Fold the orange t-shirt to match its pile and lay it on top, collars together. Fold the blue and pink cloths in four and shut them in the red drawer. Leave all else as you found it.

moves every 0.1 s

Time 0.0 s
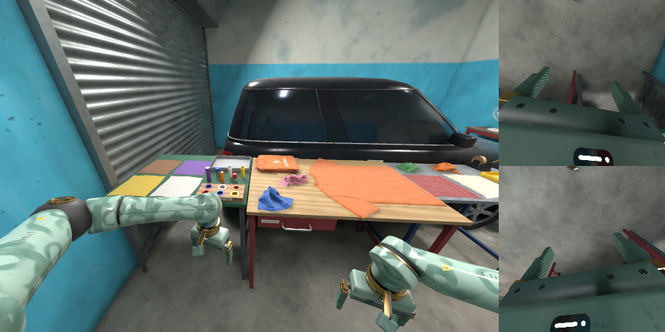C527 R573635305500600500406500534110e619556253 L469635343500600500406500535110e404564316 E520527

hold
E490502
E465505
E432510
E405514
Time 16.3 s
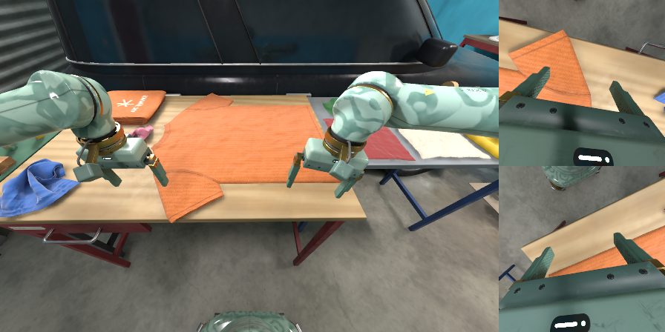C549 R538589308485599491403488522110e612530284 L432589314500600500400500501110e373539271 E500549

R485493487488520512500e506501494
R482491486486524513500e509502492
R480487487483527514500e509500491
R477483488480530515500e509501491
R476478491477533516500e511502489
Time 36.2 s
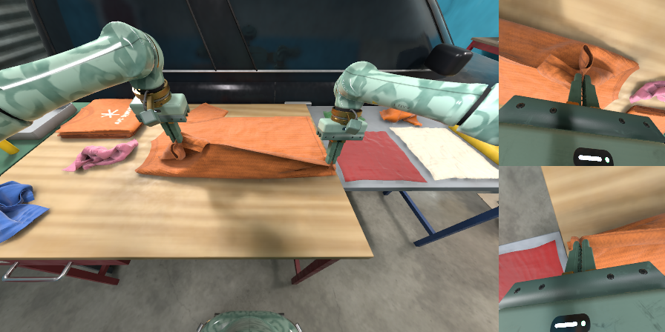C549 R562596339499596472400500501003e602535293 L450579345500599510400500501004e394536293 E500549

R500504512498500500500 L500508523502500500500
R500504511498500500500 L499510522502500500500
R500504510497500500500 L499511521
R500505510497499499500 L499512520502500500500
R500507510497500500500 L500514520502500500500
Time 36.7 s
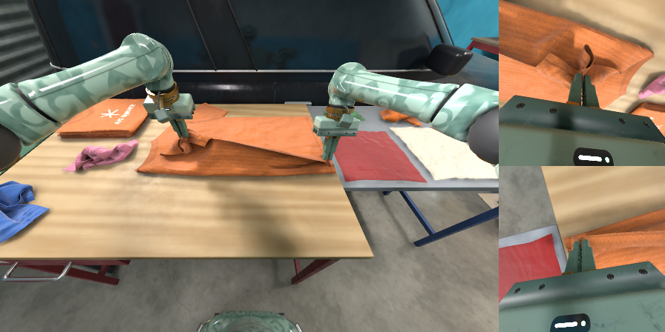C549 R562599344500594467400500501003e594538298 L450585357500599512400500501004e400540297 E500549

R501507509498500500500 L500515519502500500500
R501507508498500500500 L500517518502500500500
R500508508497500500500 L500518517
R500509508497500500500 L500520515502500500500
R500510507498499499500 L499522514
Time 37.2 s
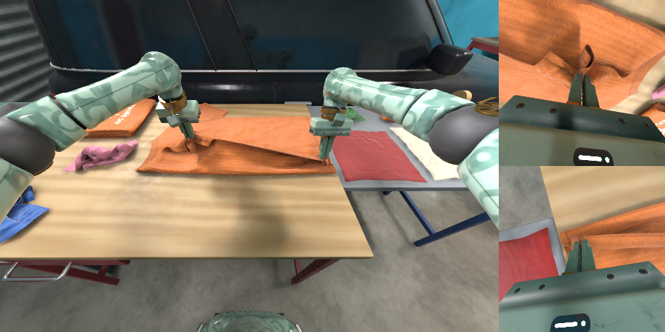C549 R562603349499592462400500501003e584542302 L450595366501599515400500501004e407546300 E500549

R500511506498500499500 L499524513502500501500
R500512506498500500500 L500528512
R500513505497500500500 L500529511502500500500
R501509503 L500519506
R500503500 L499507502
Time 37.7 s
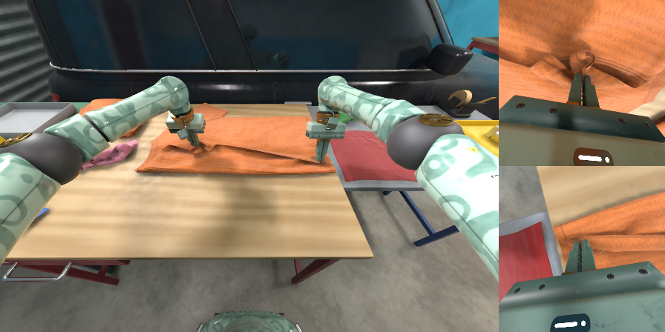C549 R562609352500591457400500501003e572548304 L450608372500599517400500501004e412553301 E500549

L500499499
hold
hold
hold
hold
hold
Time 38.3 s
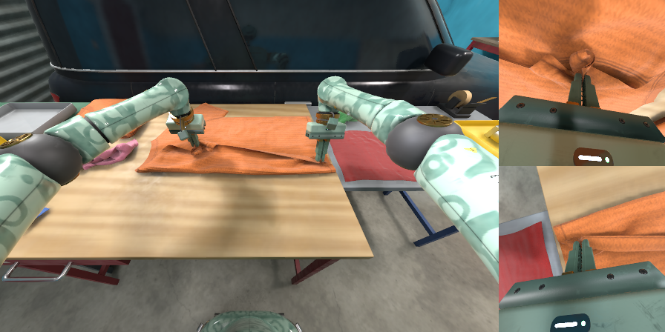C549 R562609352500591458400500501003e572548304 L450608372500599517400500501004e411554301 E500549

hold
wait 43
R500495498 L500490496499499500500
R499491496 L501481491498499500500
R499488495 L502475489497500500500
R499488494 L501476488497500500500
